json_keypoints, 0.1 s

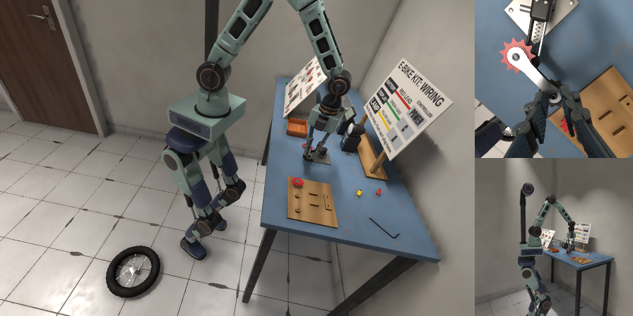R 446 67 107, 0 0 -100, 99 -11 0, 20. Base. Camera 494 -709 662, -31 68 -66, 86 50 11
{"arm": {"points": [446.3, 67.2, 227.2, 426.2, 69.1, 107.2, 466.3, 64.6, 107.2]}, "base": [0.0, 0.0, 0.000]}

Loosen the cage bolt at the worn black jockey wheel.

{"arm": {"points": [446.7, 68.4, 226.3, 430.0, 79.1, 106.3, 462.6, 55.1, 106.4]}, "base": [-0.1, 0.1, 0.000]}
